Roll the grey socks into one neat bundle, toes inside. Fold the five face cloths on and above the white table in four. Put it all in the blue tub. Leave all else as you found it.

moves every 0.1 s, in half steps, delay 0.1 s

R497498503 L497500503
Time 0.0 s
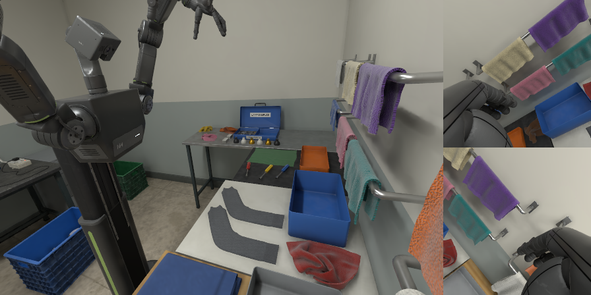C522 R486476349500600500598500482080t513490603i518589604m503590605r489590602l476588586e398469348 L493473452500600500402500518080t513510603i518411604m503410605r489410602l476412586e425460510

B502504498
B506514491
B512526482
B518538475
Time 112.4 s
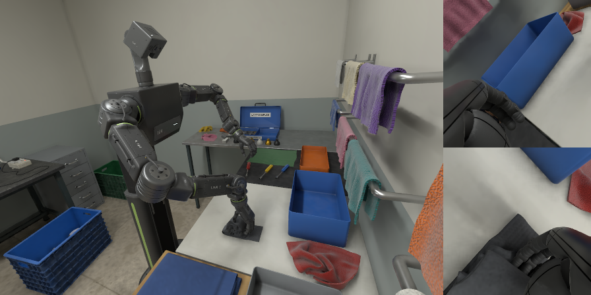C522 R507651415460591514585542468045t512510604i518568605m503567605r489567603l477569592e445572378 L527617507513599489427517566036t513485605i518436605m504436605r489436602l477435592e485539590

R509500495488500464500e479506491
R509500495488500464500t500501500
R507498496487500466500
R502494499490500470500
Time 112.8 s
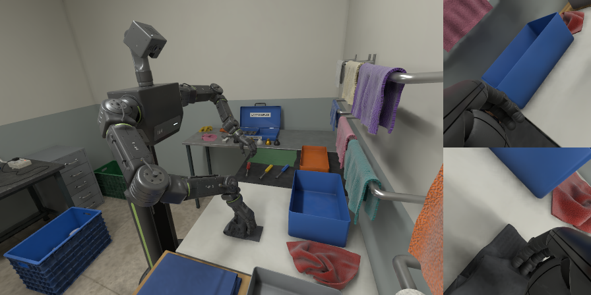C522 R509652414479598507591522466045t512510605i518568605m503568605r489568602l477570592e441573376 L527617507513599489427517566036t513485605i518436605m504436605r489436602l477435592e485539590

R498488501491500473500
R496478501492500477500
R494470500492500479500
R496464499492500479500
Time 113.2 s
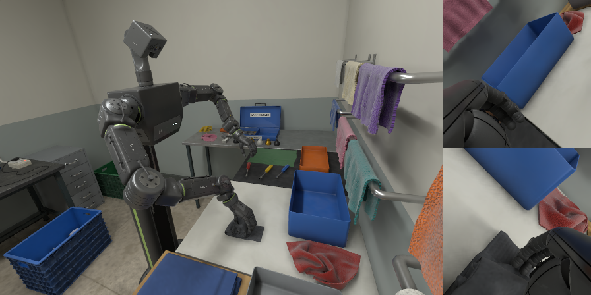C522 R510650414495600502594506465044t512510605i518568605m503568605r489568602l477570592e437575375 L527617507513599489427517566036t513485605i518436605m504436605r489436602l477435592e485539589

R496464499492500479500
R492466502492500479500
R488466503492500479500e484498488
R481466507492500479500
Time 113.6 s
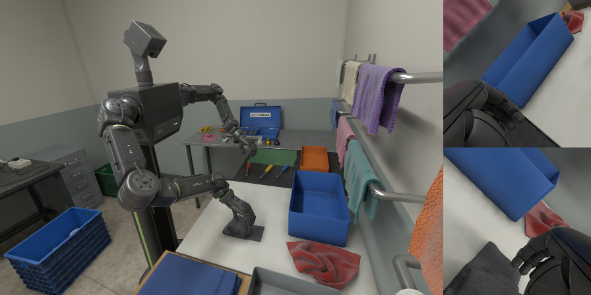C522 R510645414506600497594493465044t512511605i518568605m503568605r489568602l477570592e434575373 L527617507513599489427517566036t513485605i518436605m504436605r489436602l477435592e485539589

R477468508492500479500
R473474509492500479500
R472480510492500479500
R471488508492500479500
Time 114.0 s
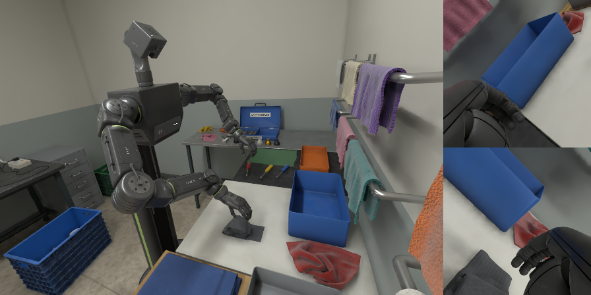C522 R507639415517598493592481466044t512511605i518568605m503568605r489568602l477570592e431575371 L527617507513599489427517566036t513485605i518436605m504436605r489436602l477435592e485539590

R472494510495502481500
R472498510493502483500
R470500512493504483500
R468502511493504483500
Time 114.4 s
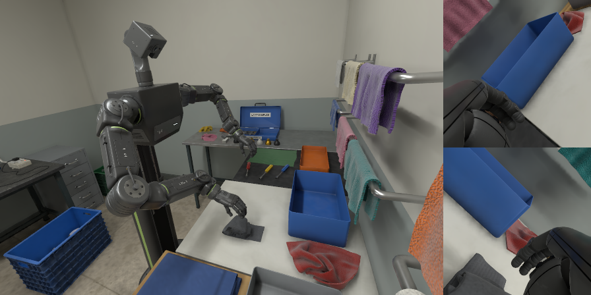C522 R503638416528595489589470466044t512511605i518568605m503568605r489568602l477570592e427578371 L527617507513599489427517566036t513485605i518436605m504436605r489436602l477435592e485539590

R468502511493504483500
R466502511493502483500e470524512
R468502511494502485500e466526513
R475502509497502488500
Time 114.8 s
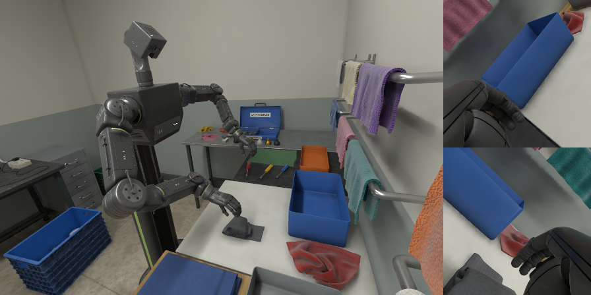C522 R499638418536592485585461466044t512511605i518568605m503568605r489568602l477570592e423581373 L527617507513599489427517566036t513485605i518436605m504436605r489436602l477435592e485539590

hold
hold
hold
hold
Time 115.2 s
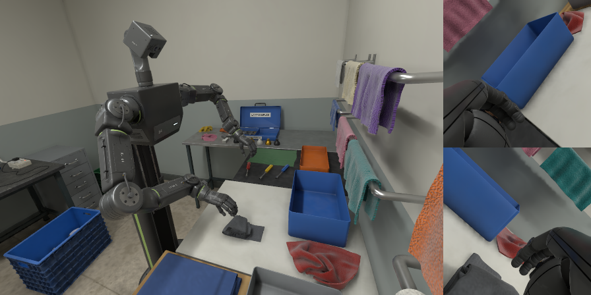C522 R496638419540590483583456466044t512511605i518568605m503568605r489568602l477570592e419584374 L527617507513599489427517566036t513485605i518436605m504436605r489436602l477435592e485539589

R496506499t500497500i500503500m500503500r500503500l500503500
R494512500501500502500t500492500i500508500m500509500r500509500l500508499e491510506
R492520500t500487500i500513500m500514500r500514500l500511497e486514510
R492526502501500504500t500486500i500511501m500514500r500512500l500511496e483518513
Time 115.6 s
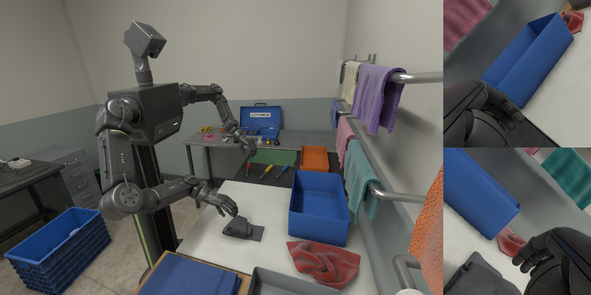C522 R496640419540590483583457466054t512506605i518573605m503573606r489574602l477576591e419584374 L527617507513599489427517566036t513485605i518436605m504436605r489436602l477435592e485539589

R494532502501500504500i500509500r500509500e485518514
R496536499502500506500e486518516
R496534499503500505500e486516516
R498532499e487514514
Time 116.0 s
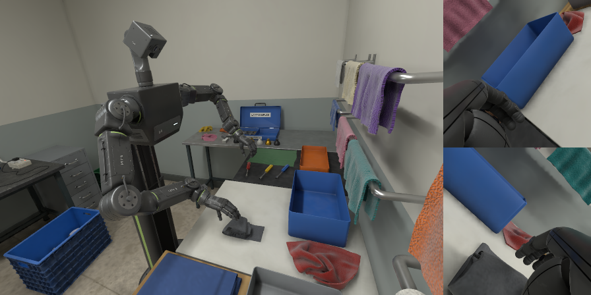C522 R495645419538591484584459465077t512494605i518584605m503584606r489585602l477585588e416587377 L527617507513599489427517566036t513485605i518436605m504436605r489436602l477435592e485539589

R498528499503500503500
R501526498
R503522497
R507520496
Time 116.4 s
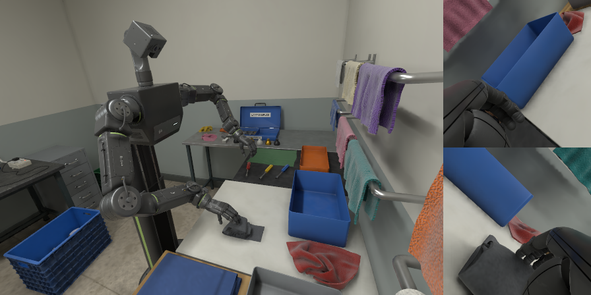C522 R495650419536592485585461465078t512494605i518584605m503585606r489585602l477585588e415589379 L527617507513599489427517566036t513485605i518436605m504436605r489436602l477435592e485539589

R509516495
R511512495
R512506492
R512504492
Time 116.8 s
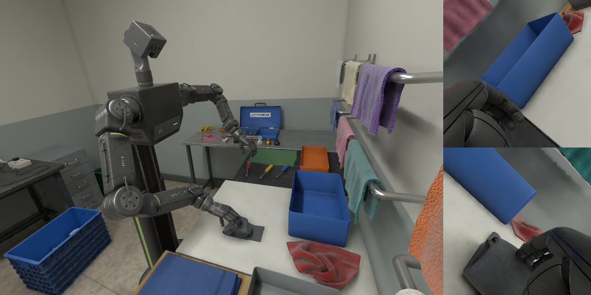C522 R497652418536592485585461465078t512494605i518584605m503585606r489585602l477585588e416590380 L527617507513599489427517566036t513485605i518436605m504436605r489436602l477435592e485539589

R511502495
R509500495
R507500496
R505498497
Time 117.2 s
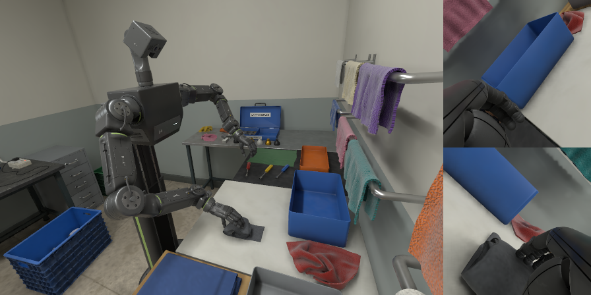C522 R499653418536592485585461465078t512494605i518584605m503585606r489585602l477585588e417590380 L527617507513599489427517566036t513485605i518436605m504436605r489436602l477435592e485539589

hold
hold
hold
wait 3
R501502498497500497500t500502500i500497500m500498500r500499500l500498501
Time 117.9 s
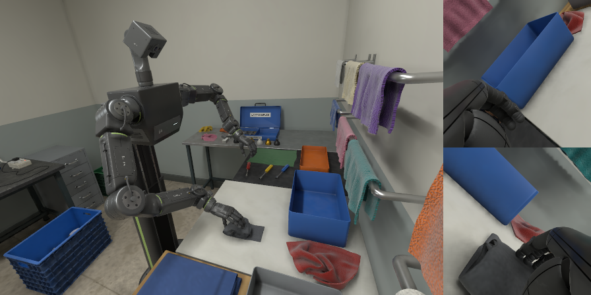C522 R500653417536592485585461465078t512494605i518584605m503585606r489585602l477585588e417590380 L527617507513599489427517566036t513485605i518436605m504436605r489436602l477435592e485539589

R505504497496500493500t500504500i500495500m500496500r500496500l500496502
R507506496495500489500t500504500i500495500m500496500
R509510494494500487500t501505500i500495500m500495500r500496500l500497501
R509512494494500487500t501506500i500495500m500496500r500496500l500496502
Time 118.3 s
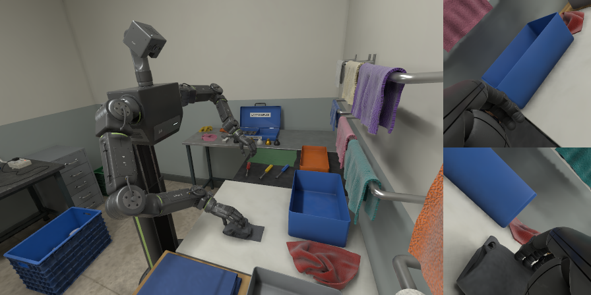C522 R501653417539591484584458466072t512495604i518579605m503581605r489582602l477581589e418590381 L527617508513599489427517566036t513485605i518436605m504436605r489436602l477435592e485539589

R509516494494500485500i500495500m500495500r500496500
R508516492494500485500t501507501i500495500m500495500r500496500l500495502
R508518492494500485500t501507501i500495500m500495500r500496500l500495501
R508518492493500483500t501507501i500495500m500495500r500496500l500496501
